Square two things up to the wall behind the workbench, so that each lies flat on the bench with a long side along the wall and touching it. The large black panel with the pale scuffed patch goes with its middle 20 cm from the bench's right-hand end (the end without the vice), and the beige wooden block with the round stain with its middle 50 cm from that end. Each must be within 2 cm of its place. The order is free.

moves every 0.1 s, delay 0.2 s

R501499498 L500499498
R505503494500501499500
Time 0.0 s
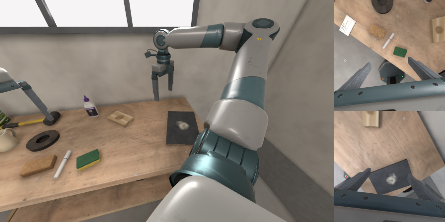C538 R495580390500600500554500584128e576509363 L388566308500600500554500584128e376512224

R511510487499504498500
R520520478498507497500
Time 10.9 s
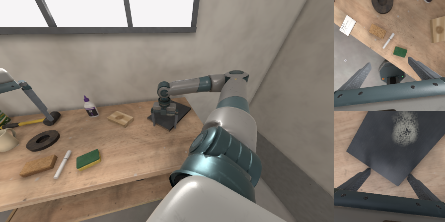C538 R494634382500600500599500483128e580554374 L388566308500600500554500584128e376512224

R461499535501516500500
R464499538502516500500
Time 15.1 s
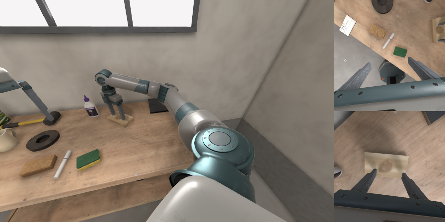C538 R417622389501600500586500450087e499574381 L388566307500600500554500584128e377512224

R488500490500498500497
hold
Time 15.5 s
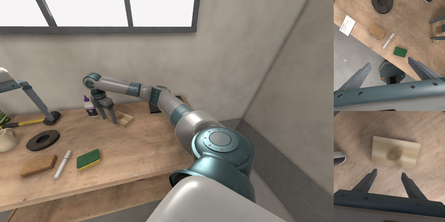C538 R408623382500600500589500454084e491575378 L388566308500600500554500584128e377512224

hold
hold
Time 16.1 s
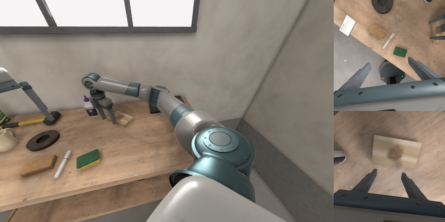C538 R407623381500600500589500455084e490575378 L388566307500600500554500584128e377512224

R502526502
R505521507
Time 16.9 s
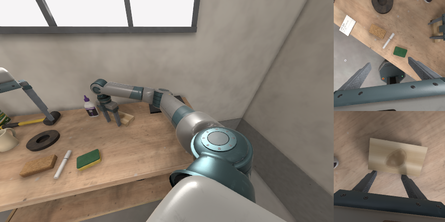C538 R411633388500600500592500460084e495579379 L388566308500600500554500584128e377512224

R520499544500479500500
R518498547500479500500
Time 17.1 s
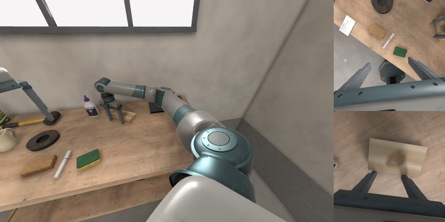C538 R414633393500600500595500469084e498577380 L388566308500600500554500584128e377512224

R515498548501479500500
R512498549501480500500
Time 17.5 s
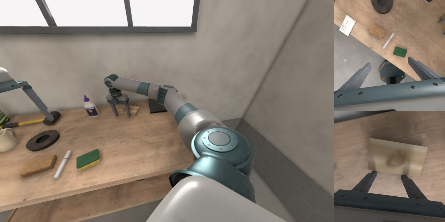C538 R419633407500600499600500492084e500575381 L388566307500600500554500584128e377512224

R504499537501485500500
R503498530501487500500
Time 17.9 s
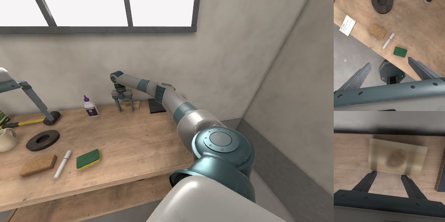C538 R422633422500600499599500512084e497572381 L388566307500600500554500584128e377512224

R499498516
hold
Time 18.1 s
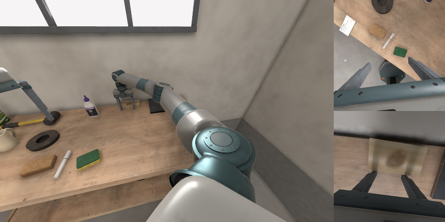C538 R422633426500600499598500518084e494571380 L388566307500600500554500584128e377512224

hold
hold
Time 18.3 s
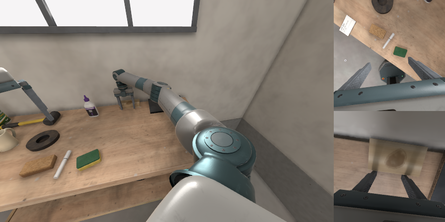C538 R422633429500600499598500521084e491570379 L388566307500600500554500584128e377512224

hold
hold
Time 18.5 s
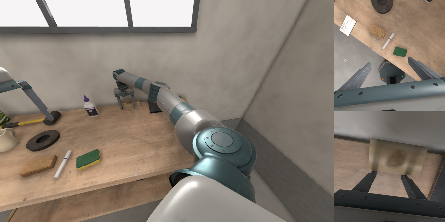C538 R422633430500600499598500522084e490570379 L388566307500600500554500584128e377512224

hold
R501492495
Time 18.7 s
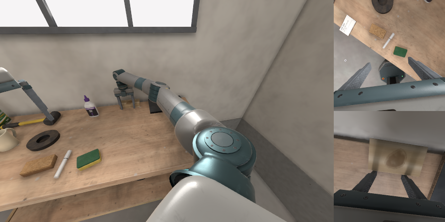C538 R422633430500600499598500522084e490570379 L388566308500600500554500584128e377512225

R503484487501500500540
R504469481501500500540e517490507
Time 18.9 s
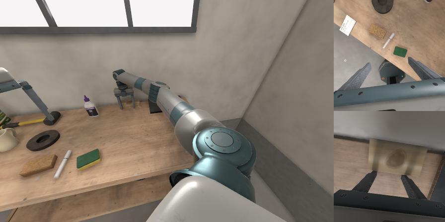C538 R422633430500600499598500522084e490570379 L388566308500600500554500584128e377512225

R506456476501500500539e518485508
R507448469e519481508
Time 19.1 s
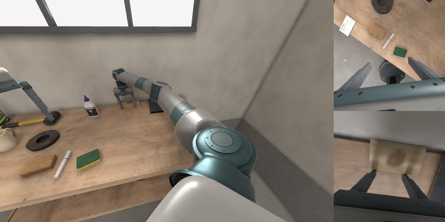C538 R422631428500600500598500522105e492569379 L388566308500600500554500584128e377512224

R509448462e519486507
R510452456e520489506
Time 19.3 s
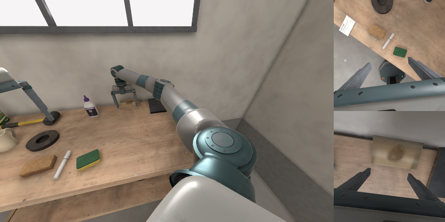C538 R423624425500600501598500521128e496567381 L388566307500600500554500584128e377512224

R511456455e518490505
R510462459e515487504
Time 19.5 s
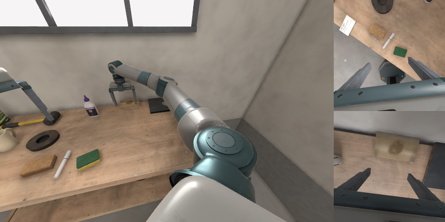C538 R424616419500600501598500522128e499565383 L388566307500600500554500584128e377512224

R508469466e510484503
R506480476e504486502
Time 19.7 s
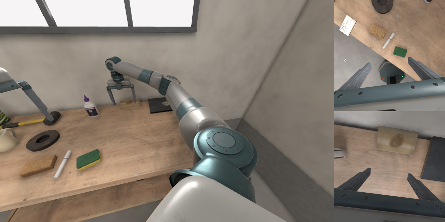C538 R425610412500600501598500522128e503563384 L388566307500600500554500584128e377512224

R503489486
hold
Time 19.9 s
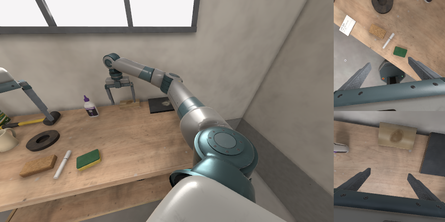C538 R427605407500600501598500522128e506561384 L388566307500600500554500584128e377512224

hold
hold
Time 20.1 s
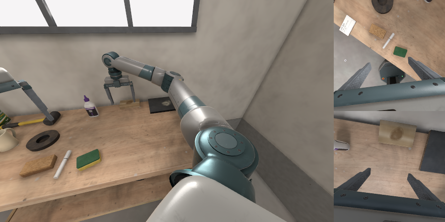C538 R427603406500600501598500521128e507559385 L388566307500600500554500584128e377512224

hold
hold
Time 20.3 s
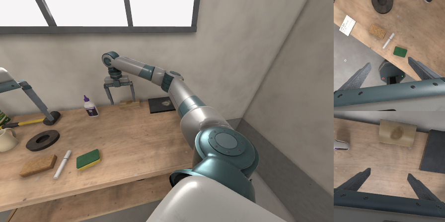C538 R427603406500600500598500521128e507558385 L388566307500600500554500584128e377512224

hold
R500498498
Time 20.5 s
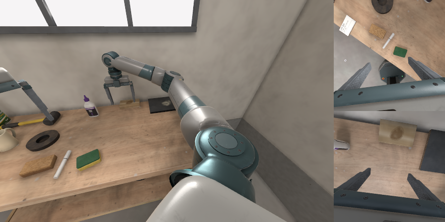C538 R427603405500600500598500521128e507558385 L388566307500600500554500584128e377512224

hold
hold
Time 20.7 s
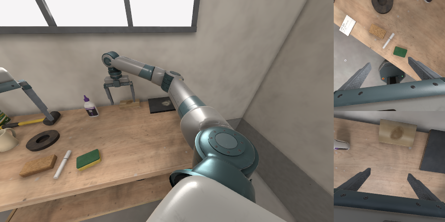C538 R427603405500600500598500521128e507558385 L388566307500600500554500584128e377512224

hold
hold
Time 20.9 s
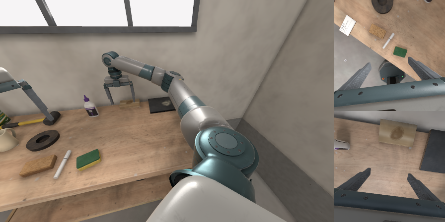C538 R427603405500600500598500521128e507558385 L388566307500600500554500584128e377512224

done
